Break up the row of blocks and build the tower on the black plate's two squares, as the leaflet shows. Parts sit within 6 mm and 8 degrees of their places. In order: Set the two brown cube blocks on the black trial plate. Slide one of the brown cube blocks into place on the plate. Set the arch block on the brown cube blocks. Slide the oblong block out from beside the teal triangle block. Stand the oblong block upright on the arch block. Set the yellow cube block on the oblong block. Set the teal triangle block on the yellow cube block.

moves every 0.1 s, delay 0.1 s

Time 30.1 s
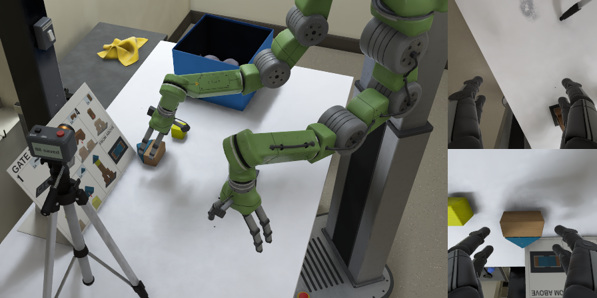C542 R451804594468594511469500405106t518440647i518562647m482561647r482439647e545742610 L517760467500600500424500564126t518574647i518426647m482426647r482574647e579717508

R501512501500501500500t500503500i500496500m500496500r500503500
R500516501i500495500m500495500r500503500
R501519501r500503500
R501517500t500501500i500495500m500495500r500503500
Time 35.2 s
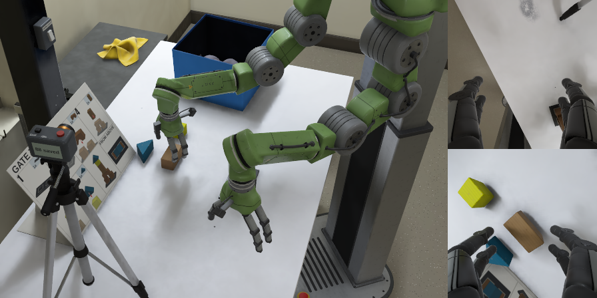C542 R465804589497599516551515415094t518445647i518555647m482555647r482445647e539737606 L517760467500600500424500564126t518574647i518426647m482426647r482574647e579717508

Rt500503500i500498500m500498500r500502500
R501500500500498499500t500505500i500496500m500496500r500504500
R501500500501495498500
R500500501502492496500t500503500i500496500m500496500r500504500
R500500501503489495500t500502500i500496500m500496500r500504500
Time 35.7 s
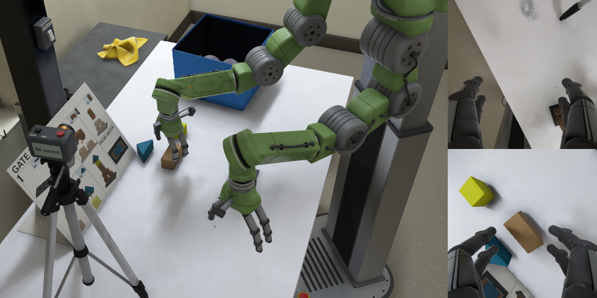C542 R465804589498599517555515418086t518449647i518552647m482552647r482448647e538737606 L517760467500600500424500564126t518574647i518426647m482426647r482574647e579717508

R500500500504484493500i500496500m500496500r500504500
R500501500505481491500t500502500i500496500m500496500r500504500
R500501500505479490500t500503500i500496500m500496500r500504500
R500501500505479489500t500503500i500496500m500496500r500504500
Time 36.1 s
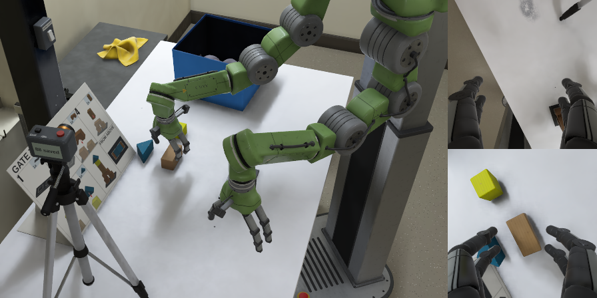C542 R465805589505597523574512434080t518451647i518547647m482547647r482452647e534734603 L517760467500600500424500564126t518574647i518426647m482426647r482574647e579717508

R500502500505479490500t500503500i500495500m500495500r500504500
R500503500505481491500t500503500i500495500m500495500r500504500
R501507500504485493500t500503500i500495500m500495500r500505500
R501509500503488495500t500503500i500495500m500495500r500505500
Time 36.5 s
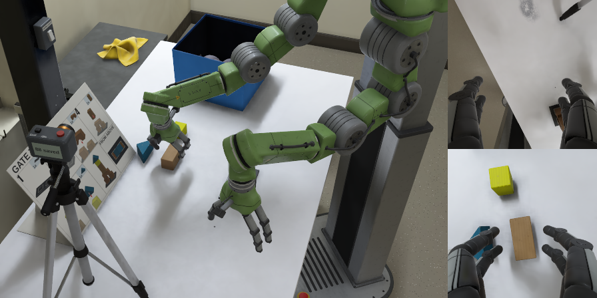C542 R465806589511594532591504458071t518455647i518542647m482542647r482456647e528729599 L517760467500600500424500564126t518574647i518426647m482426647r482574647e579717508

R502513501502492496500t500504500i500495500m500495500r500505500
R501515501501496498500t500504500i500495500m500495500r500505500
R500514500t500505500i500495500m500495500r500505500
R501512500t500505500i500495500m500495500r500505500
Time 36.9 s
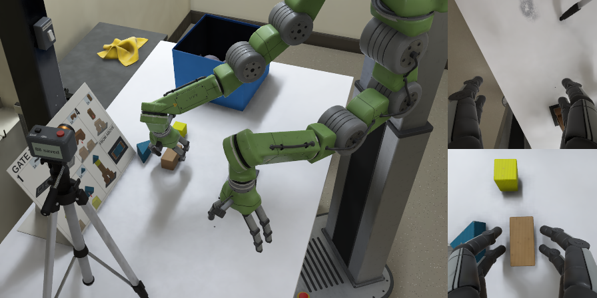C542 R465812589512593536595500467060t518460647i518536647m482536647r482463647e523727596 L517760467500600500424500564126t518574647i518426647m482426647r482574647e579717508

R501508500t500505500i500495500m500495500r500505500e495495498
R501505501t500505500i500495500m500495500r500505500
Rt500505500i500495500m500495500r500505500
R501500501t500505500i500494500m500494500r500506500
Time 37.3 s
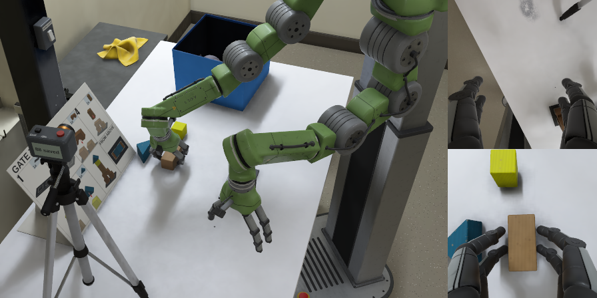C542 R465815589512593536595500467050t518465647i518531647m482531647r482467647e522726596 L517760467500600500424500564126t518574647i518426647m482426647r482574647e579717508

Rt500505500i500494500m500494500r500506500
Rt500505500i500494500m500494500r500506500
Rt500506500i500499500m500499500r500501500
R501499501500499500500t500502499i500497499m500497499r500503499
Rt500505498i500490497m500490497r500510497
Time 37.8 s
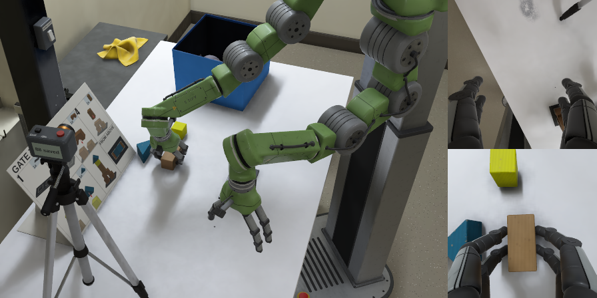C542 R465815589512593535594500467040t518471647i518527647m482528647r482471647e522726596 L517760467500600500424500564126t518574647i518426647m482426647r482574647e579717508

Rt500509497i500483495m500483495r500517495
R501499500t500512497i500481494m500480494r500519494
Rm500481494
hold
Rm500482495
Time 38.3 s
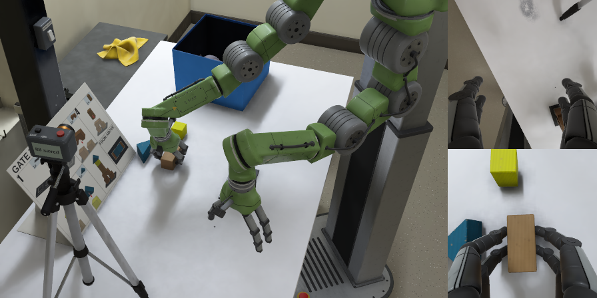C542 R465815589512593536595500468038t518472646i518525646m482526647r482472647e522726596 L517760467500600500424500564126t518574647i518426647m482426647r482574647e579717508

R501498501
R501494501500501501500
R503489500499502502500
R508483498497504505500
R514478496495507509500
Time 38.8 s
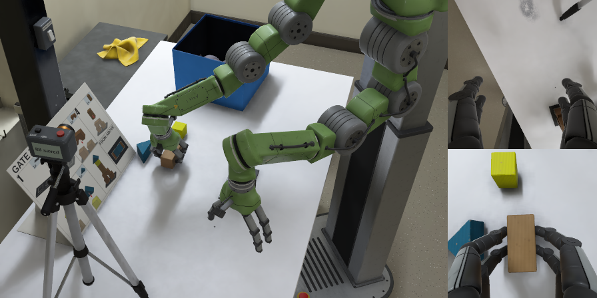C542 R465813589511593534594502466038t518472646i518525646m482526647r482472647e524727597 L517760467500600500424500564126t518574647i518426647m482426647r482574647e579717508

R522475492493511514500
R528474490491515518500
R532475489489517521500
R534477487488518522500
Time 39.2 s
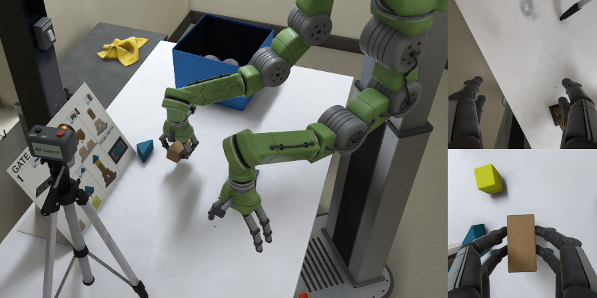C542 R473802585494597523585517450038t518472646i518525646m482526647r482472647e543736604 L517760467500600500424500564126t518574647i518426647m482426647r482574647e579717508

R534478487488519523500
R534478487488520523500
R534478486488520523500
R534479486488519523500
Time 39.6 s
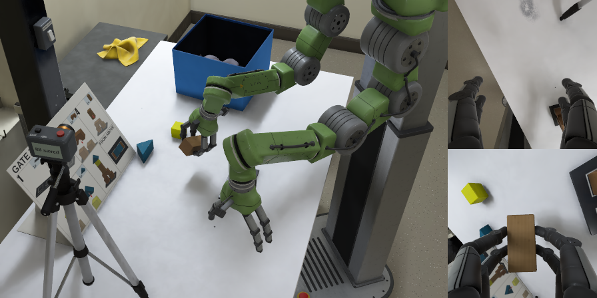C542 R488792578463592512556532424038t518472646i518525646m482526647r482472647e572743617 L517760467500600500424500564126t518574647i518426647m482426647r482574647e579717508

R534479486487519523500
R534480486487519524500
R533483485487519524500
R533487485488519524500
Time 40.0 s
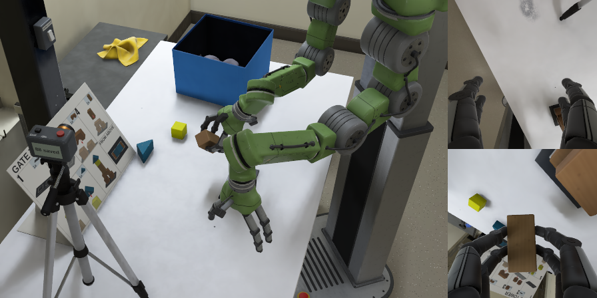C542 R499784573440579510526532409038t518472646i518525646m482526647r482472647e581743627 L517760467500600500424500564126t518574647i518426647m482426647r482574647e579717508

R533492485488518523500
R533497484488518524500
R532502484488518523500
R531505485488518522500
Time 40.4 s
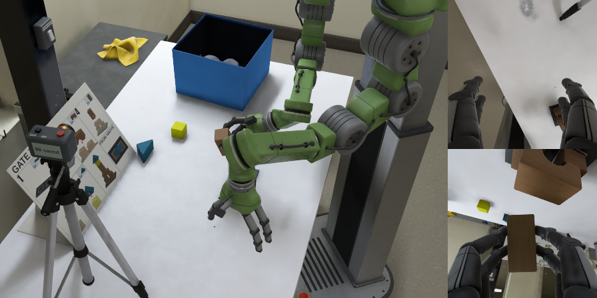C542 R512781567420558517492519402038t518472646i518525646m482526647r482472647e577744633 L517760467500600500424500564126t518574647i518426647m482426647r482574647e579717508

R526507487490516519500
R521508490492512515500
R513507494495508510500
R507505497497504505500
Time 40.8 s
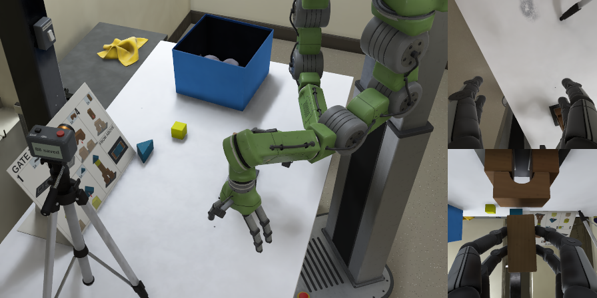C542 R521783562412539527471501404038t518472646i518525646m482526647r482472647e574746622 L517760467500600500424500564126t518574647i518426647m482426647r482574647e579717508

R503503500
R502501501
hold
hold
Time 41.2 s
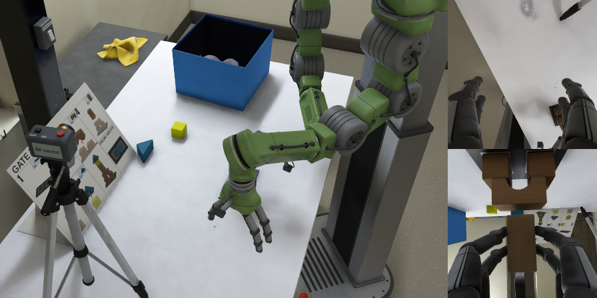C542 R522784562412537529468498405038t518472646i518525646m482526647r482472647e574746619 L517760467500600500424500564126t518574647i518426647m482426647r482574647e579717508

R501501500
R501504500
R501506501
R501506501
R501506501
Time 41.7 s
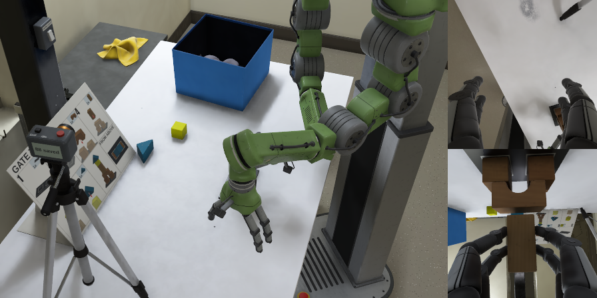C542 R522786561412537529468499405038t518472646i518525646m482526647r482472647e574746619 L517760467500600500424500564126t518574647i518426647m482426647r482574647e579717508

R501505501
hold
hold
hold
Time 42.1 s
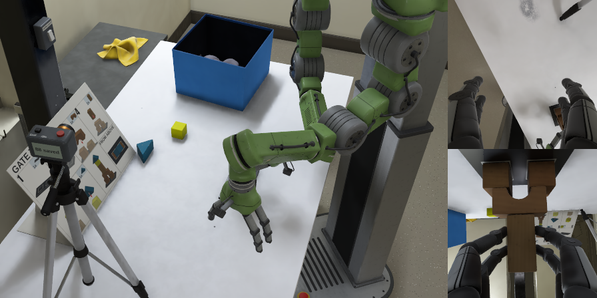C542 R523788561412537529468499405038t518472646i518525646m482526647r482472647e574747618 L517760467500600500424500564126t518574647i518426647m482426647r482574647e579717508

R500500501t500506499i500491498m500491498r500510498
Rt500501500i500499500m500499500r500501500
Rt500499500i500501500m500501500r500499500
R501498501t500498500i500502500m500502500r500498500
R501493501t500498500i500502500m500502500r500498500
R501487501t500497500i500502500m500502500r500498500
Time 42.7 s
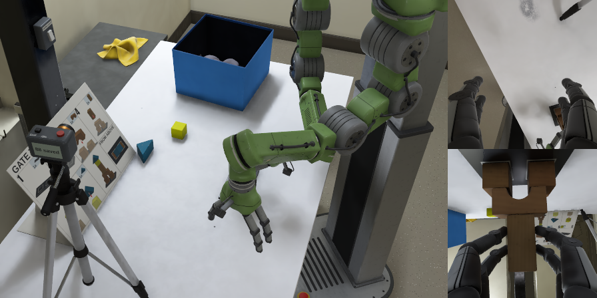C542 R522787562412538529468499405042t518469647i518528647m482528647r482470647e574747619 L517760467500600500424500564126t518574647i518426647m482426647r482574647e579717508

R500479501t500492500i500510500m500509500r500492500
R499472502t500490500i500513500m500512500r500490500
R493467504499500497500i500511500
R484466507498501494500t500496500
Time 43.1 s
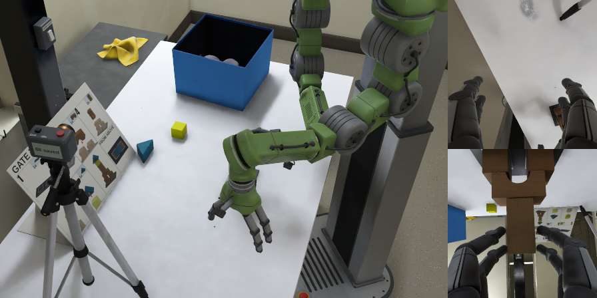C542 R522780562412538528469498405056t518463647i518535647m482535647r482464647e574746620 L517760467500600500424500564126t518574647i518426647m482426647r482574647e579717508

R472470512497501490500
R463476517496501487500
R456484522495501484500
R455492525494500483500
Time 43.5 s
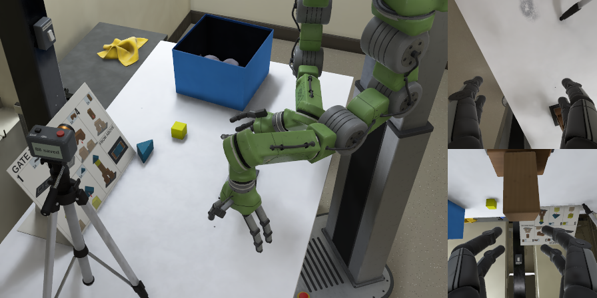C542 R510767567420554527467499405065t518459647i518541647m482541647r482460647e575744625 L517760467500600500424500564126t518574647i518426647m482426647r482574647e579717508

R458503530494500485500
R464512534496500488500
R471522539497500490500
R475528542497500491500
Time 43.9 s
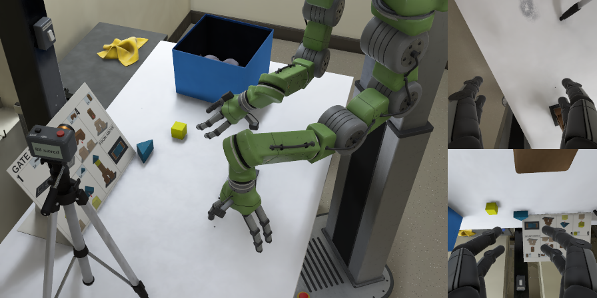C542 R495769578432570523467499406065t518459647i518541647m482541647r482460647e578744626 L517760467500600500424500564126t518574647i518426647m482426647r482574647e579717508

R478532544497501492500
R478533543497501493500
R478534543497500492500
R478534544498500492500
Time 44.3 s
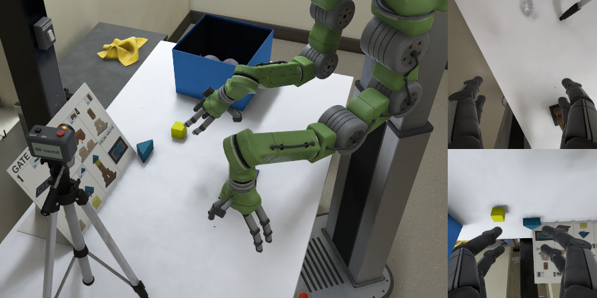C542 R485781595441578520466499406065t518459647i518541647m482541647r482460647e584745626 L517760467500600500424500564126t518574647i518426647m482426647r482574647e579717508

R477533543498501492500
R478533542498501492500
R480530539498500493500
R483526534498500494500
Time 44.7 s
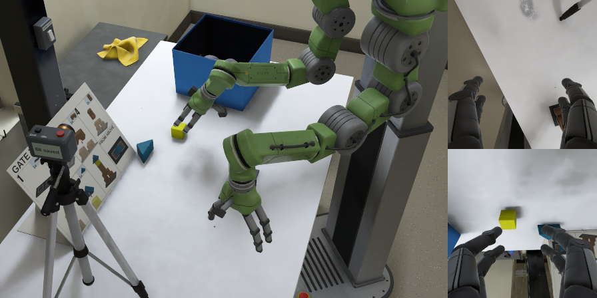C542 R475795612451585518466500406065t518459647i518541647m482541647r482460647e580746620 L517760467500600500424500564126t518574647i518426647m482426647r482574647e579717508

R488518524498501496500
R493512516499501497500
R498506508
hold
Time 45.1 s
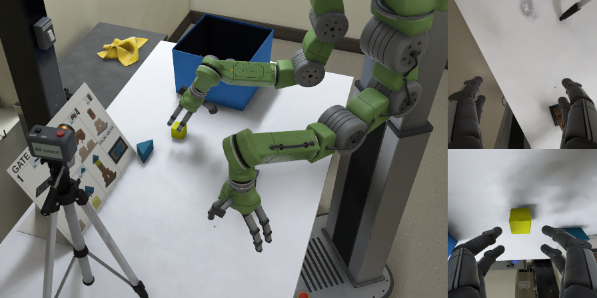C542 R470803623457589515466500406065t518459647i518541647m482541647r482460647e574747619 L517760467500600500424500564126t518574647i518426647m482426647r482574647e579717508

hold
hold
R500503500t500503500i500497500m500497500r500503500
R500507500t500505500i500495500m500495500r500505500
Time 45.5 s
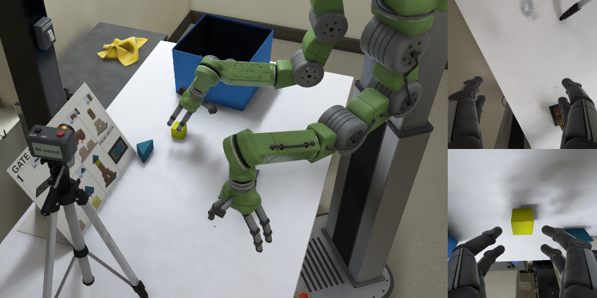C542 R470804623457589516465500406065t518459647i518541647m482541647r482460647e573747619 L517760467500600500424500564126t518574647i518426647m482426647r482574647e579717508

R501513500t500505500
R501517501t500505500i500495500m500495500r500505500
R501519501t500505500i500495500m500495500r500505500
R501517500t500505500i500495500m500494500r500505500
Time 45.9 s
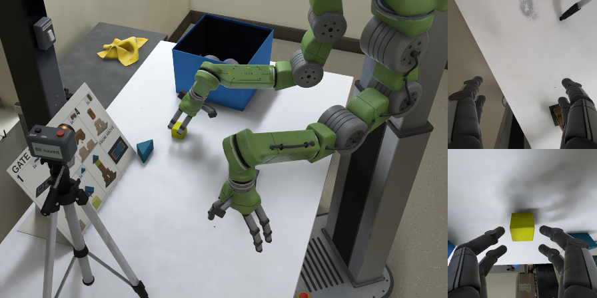C542 R469810623458589516465500406054t518465647i518536647m482535647r482465647e573747619 L517760467500600500424500564126t518574647i518426647m482426647r482574647e579717508

R501514500t500505500i500495500m500494500r500505500
R501509500t500505500i500494500m500494500r500506500
Rt500505500i500494500m500494500r500506500
R501501500t500505500i500494500m500494500r500506500
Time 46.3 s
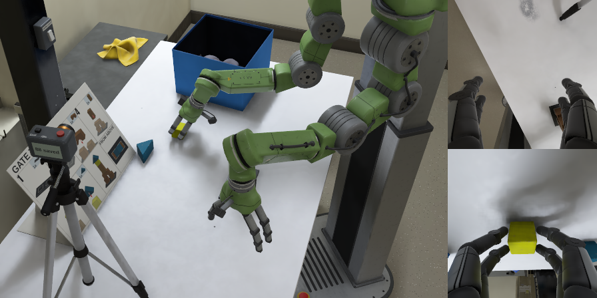C542 R469815623458589516465500406044t518470647i518531647m482530647r482470647e572748619 L517760467500600500424500564126t518574647i518426647m482426647r482574647e579717508

Rt500501499i500499499m500498499r500502499
Rt500505499i500493498m500492498r500508498
Rt500510497i500486496m500486496r500514496
Rt500513496i500482494m500481494r500519494
Ri500482495
hold
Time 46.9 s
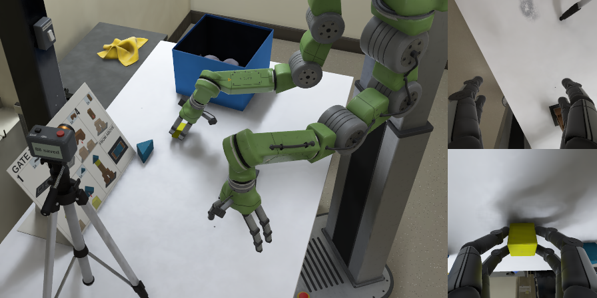C542 R470815623457589516465500406037t518473646i518527646m482527647r482473646e572748619 L517760467500600500424500564126t518574647i518426647m482426647r482574647e579717508

Rt500511497r500517495
hold
R501498500
R501494500
R503488498
R507480493
R512473487500499500500
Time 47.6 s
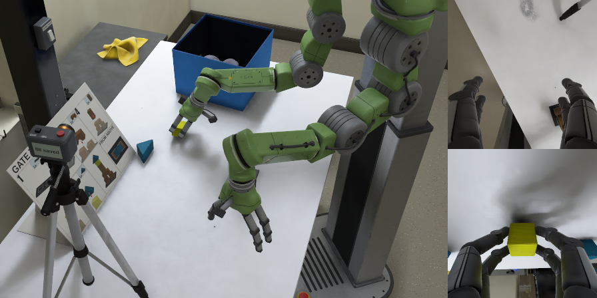C542 R471811622457589516465500406037t518473646i518527646m482527647r482473646e574747619 L517760467500600500424500564126t518574647i518426647m482426647r482574647e579717508

R518466480
R524462474
R528461469
R529461467500499500500
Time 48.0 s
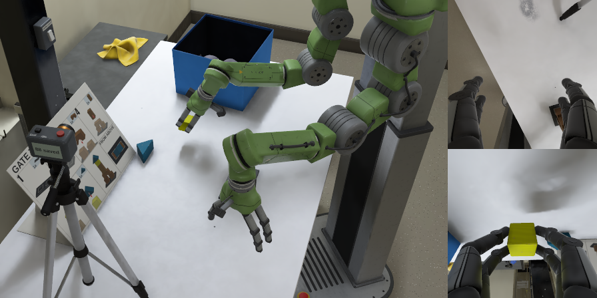C542 R478798613457589515466500406037t518473646i518527646m482527646r482473646e579746620 L517760467500600500424500564126t518574647i518426647m482426647r482574647e579717508

R530462466
R530462466
R530462466500499499500
R530462466
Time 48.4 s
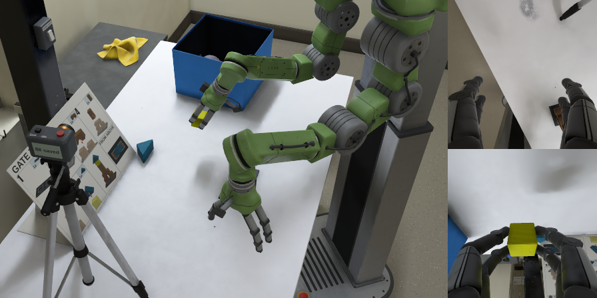C542 R492780598456589515467500405037t518473646i518527646m482527646r482473646e584743625 L517760467500600500424500564126t518574647i518426647m482426647r482574647e579717508

R530463466
R531465465
R532471463499499499500
R533478462
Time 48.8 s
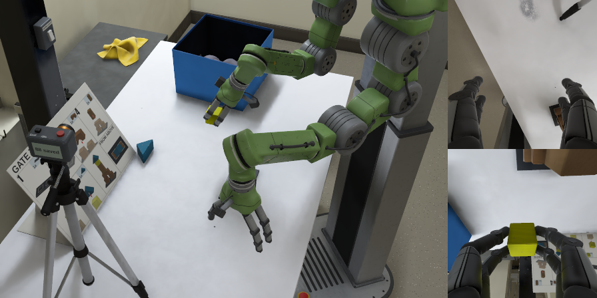C542 R502767585456589515468500405037t518473646i518527646m482527646r482473646e581741626 L517760467500600500424500564126t518574647i518426647m482426647r482574647e579717508

R535489461
R535498460500499499500
R531505465
R525507472
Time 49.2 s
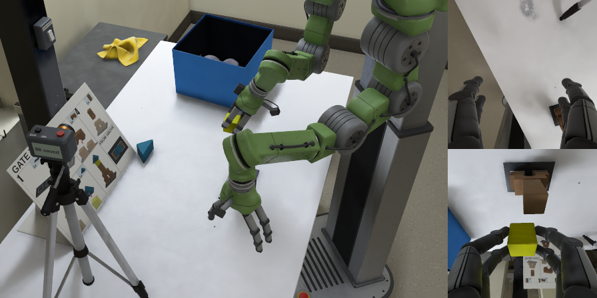C542 R516764569456589514469500405037t518473646i518527646m482527646r482473646e576739623 L517760467500600500424500564126t518574647i518426647m482426647r482574647e579717508

R516508483
R509506491
R504504497
hold
